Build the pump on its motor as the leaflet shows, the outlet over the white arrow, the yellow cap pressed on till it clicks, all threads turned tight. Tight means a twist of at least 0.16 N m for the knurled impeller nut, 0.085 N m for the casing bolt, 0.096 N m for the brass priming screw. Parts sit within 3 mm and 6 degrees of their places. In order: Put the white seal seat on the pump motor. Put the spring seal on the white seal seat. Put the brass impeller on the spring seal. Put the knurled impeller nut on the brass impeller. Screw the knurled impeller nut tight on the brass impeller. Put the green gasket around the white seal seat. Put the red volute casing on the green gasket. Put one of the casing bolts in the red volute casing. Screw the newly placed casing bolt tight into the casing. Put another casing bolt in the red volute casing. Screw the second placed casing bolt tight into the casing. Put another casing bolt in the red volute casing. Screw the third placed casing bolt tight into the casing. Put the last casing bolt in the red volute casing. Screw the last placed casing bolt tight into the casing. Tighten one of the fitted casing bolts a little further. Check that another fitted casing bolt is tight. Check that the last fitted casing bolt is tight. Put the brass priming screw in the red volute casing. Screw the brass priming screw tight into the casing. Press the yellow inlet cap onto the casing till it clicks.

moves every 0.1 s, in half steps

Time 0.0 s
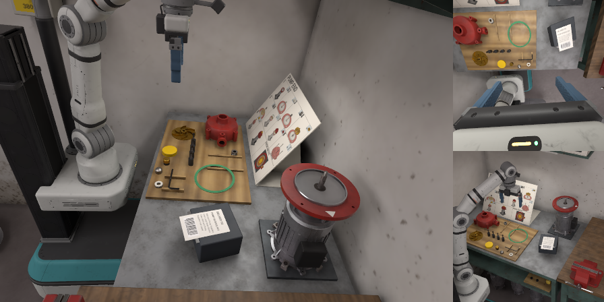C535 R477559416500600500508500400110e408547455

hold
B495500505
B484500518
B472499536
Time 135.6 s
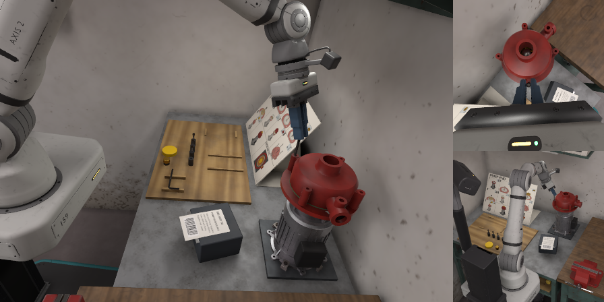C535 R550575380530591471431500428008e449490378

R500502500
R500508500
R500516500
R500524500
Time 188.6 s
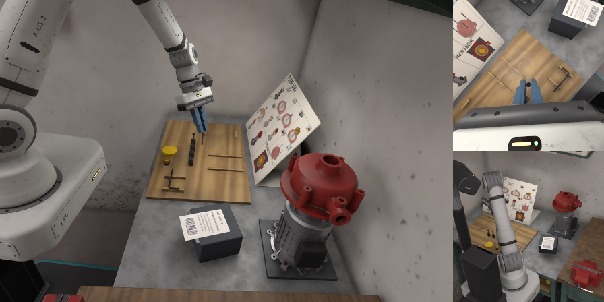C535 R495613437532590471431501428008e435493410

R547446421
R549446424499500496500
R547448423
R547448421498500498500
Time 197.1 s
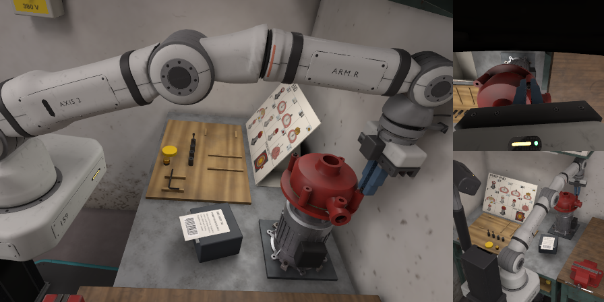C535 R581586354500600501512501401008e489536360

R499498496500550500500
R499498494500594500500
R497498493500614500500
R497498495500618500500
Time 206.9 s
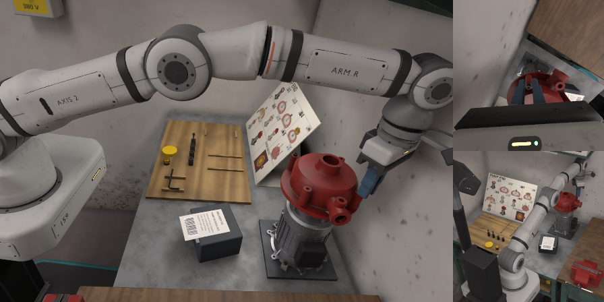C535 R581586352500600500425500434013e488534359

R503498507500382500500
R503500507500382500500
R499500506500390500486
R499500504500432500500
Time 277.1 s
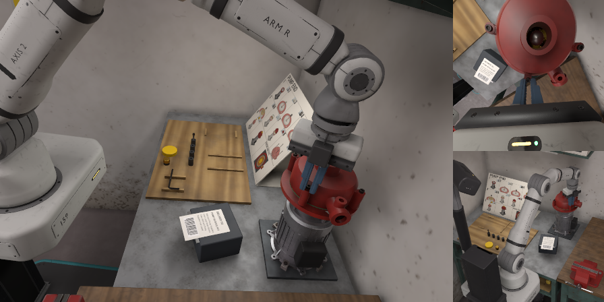C535 R550586352500600500583500444008e463500360

R495500505500608500500
R495500505500608502500
R497500506500606500500
R499500506500600500510
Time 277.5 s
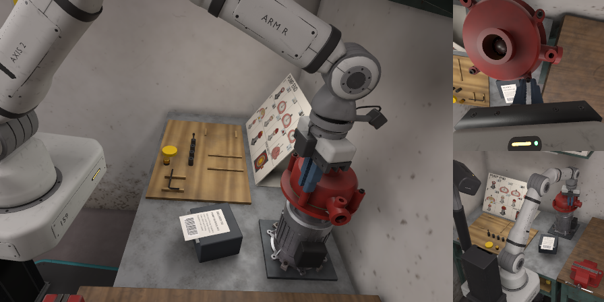C535 R549586353500600500517500402008e462499360

R499500504500564500505
hold
hold
hold
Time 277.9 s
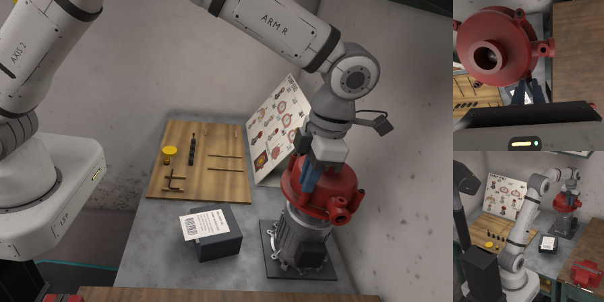C535 R549586353500600500499500400013e462499361

hold
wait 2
R501498496500454500500
R501498494500410500500
R501498494500394500500
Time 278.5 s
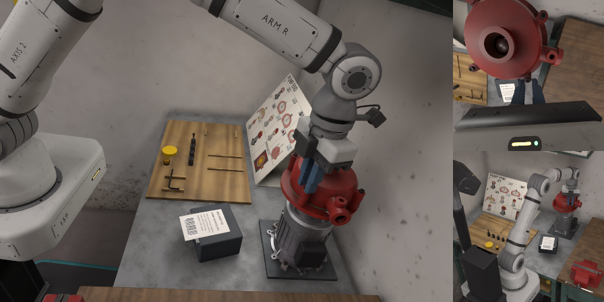C535 R550586352500600500541500409013e463499360

R503500496500392500500
R503500496500390500500
R505500497500390500500
R505498497500392500500
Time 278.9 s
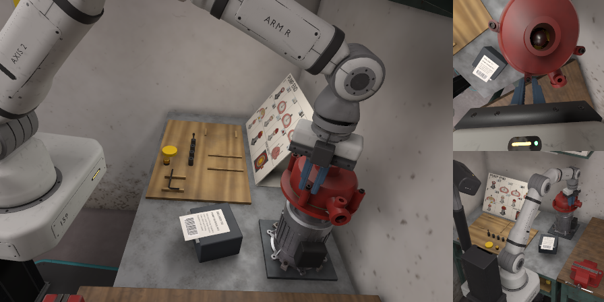C535 R550586351500600500595501468013e463500360

R504500499500400500487
R502500500500436500500
hold
R498498502500496500500
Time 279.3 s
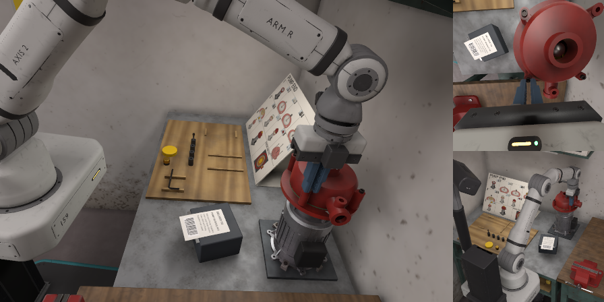C535 R551586351500600500600500506008e464500360

R498498502500508500500
R496498501500546500500
R494498501500588500500
R493498503500606500500
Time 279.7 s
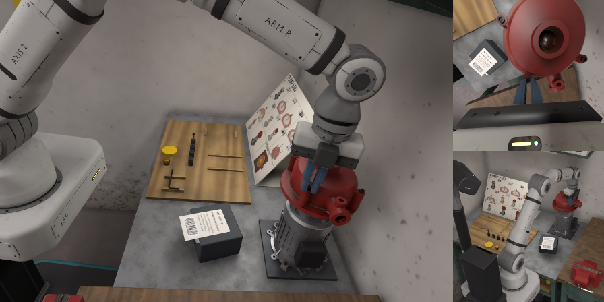C535 R550586351500600500593500463007e463500360

R493498503500608500500
R495498505500608500500
R495498505500608500500
R497498506500610500500
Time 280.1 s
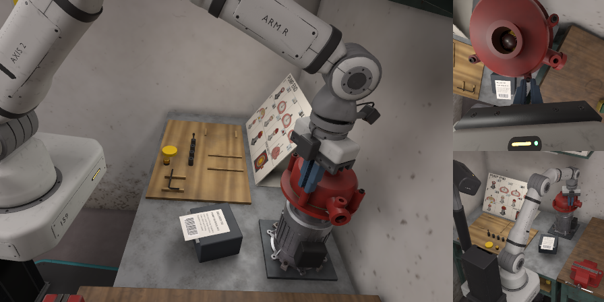C535 R549586352500600500537500407007e463499360

R499498506500602500510
R499498504500564500506
hold
hold
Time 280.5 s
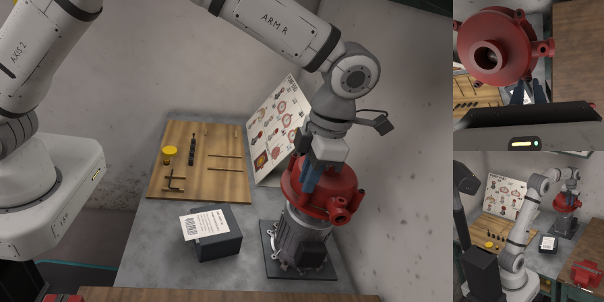C535 R549586353500600500499500400013e462499361

R500500498500492500500
R501500496500456500500
R501500494500416500500
R501500494500396500500
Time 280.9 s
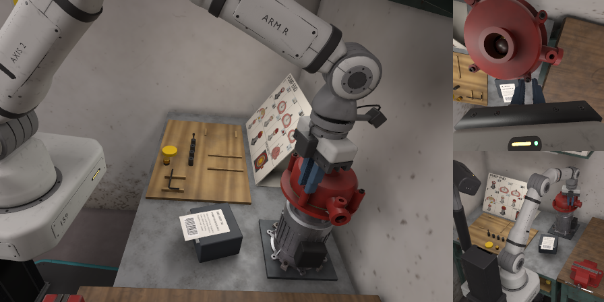C535 R550586352500600500540500408013e463499360

R501500496500394500500
R503500496500394500500
R505500497500394500500
R505500497500392500500
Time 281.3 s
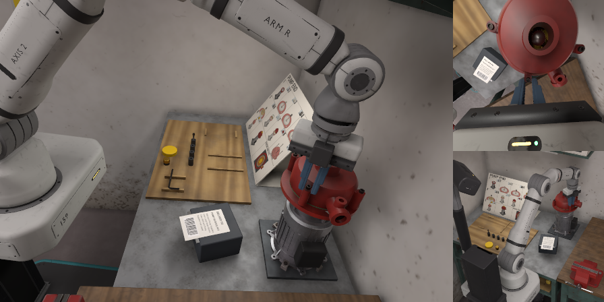C535 R550586351500600500594501465013e463500360

R504500499500400500486
R502498500500438500500
R502498500500478500500
hold
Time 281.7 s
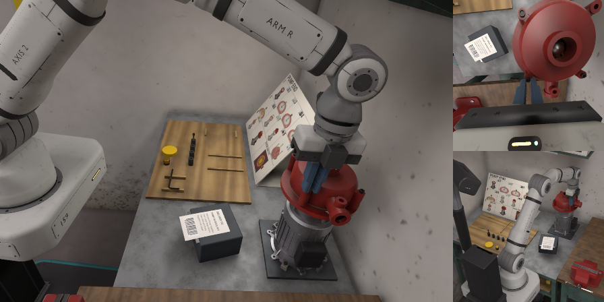C535 R551586351499600500600501503008e464500360

R498498502500508500500
R496498501500544500500
R494498501500584500500
R493498503500602500500
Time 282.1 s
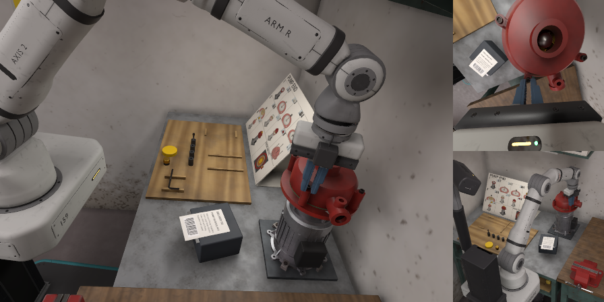C535 R550586351500600500592500461008e463500360

R493498503500606500500
R495498505500606500500
R497498506500604500500
R497498506500604500500
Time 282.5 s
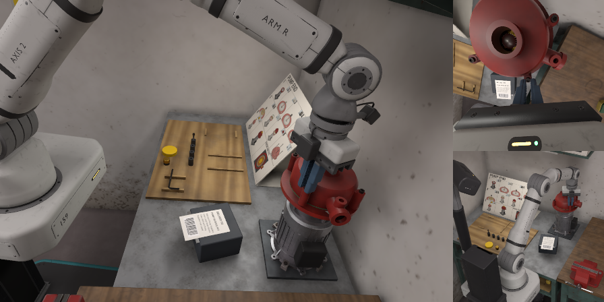C535 R549586352499600500537500407008e463499360

R499498506500598500510
R499498504500562500505
hold
R500500500
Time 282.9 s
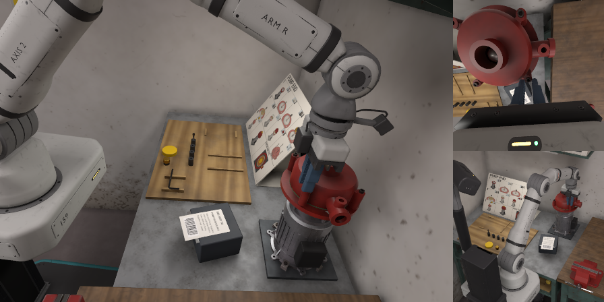C535 R549586353499600500501500400013e462499361

R500500498500500500500
hold
R498500500
hold
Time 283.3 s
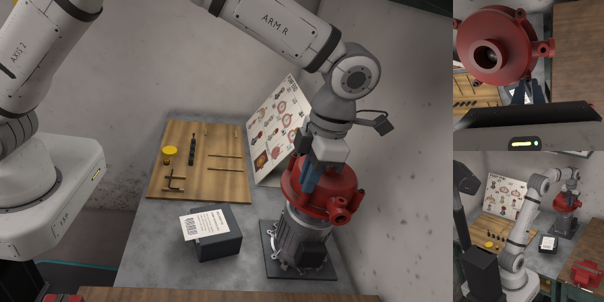C535 R549586353499600500501500400013e463499361

hold
R500500498500456500500
R503500496500412500500
R503500494500398500500
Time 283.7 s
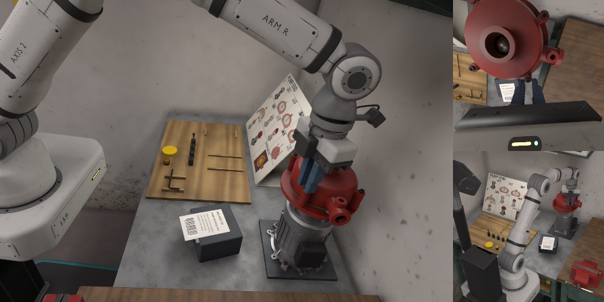C535 R550586352499600500541500409013e463499360

R503500494500398500500
R503500496500396500500
R503500496500396500500
R505500497500396500500
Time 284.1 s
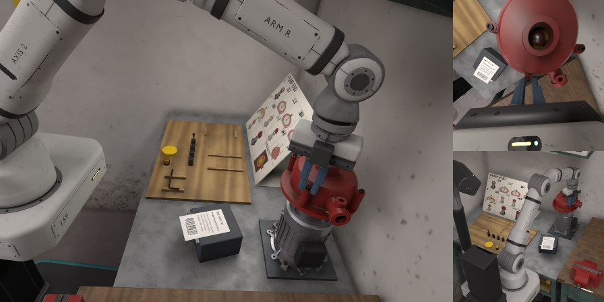C535 R550586351499600500593501464013e463500360

R504498499500402500487
R504498501500438500500
hold
R500500500
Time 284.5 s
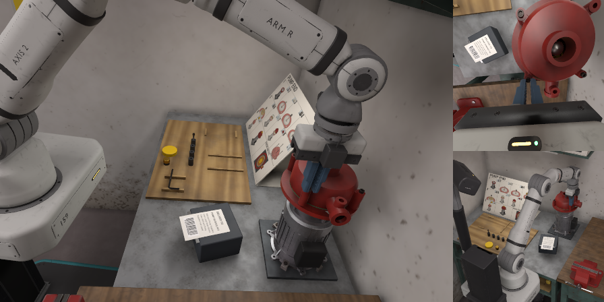C535 R551586351499600500600501501008e464500360

hold
hold
R498500500500506500500
R496500499500542500500
R494500501500582500500
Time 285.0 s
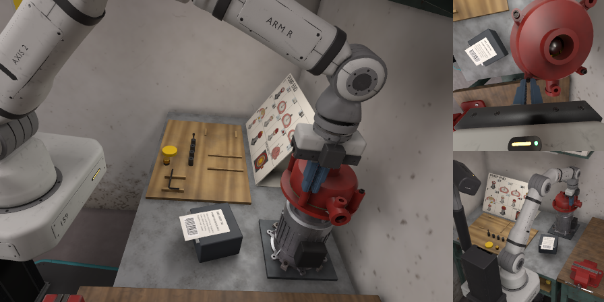C535 R551586351500600500599501487007e464500360

R494500501500600500500
R493500503500602500500
R495500503500602500500
R495500505500604500500
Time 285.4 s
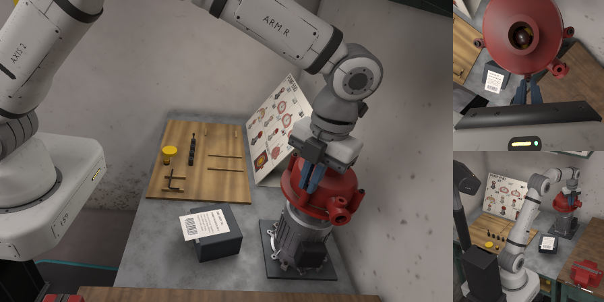C535 R550586352500600500563500422007e463499360

R497500506500604500500
R497500506500596500510
R499500504500560500506
hold
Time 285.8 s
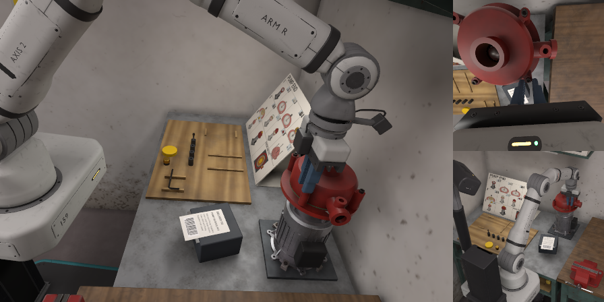C535 R549586353500600500503500400017e462499361

hold
hold
hold
R498500498500494500500
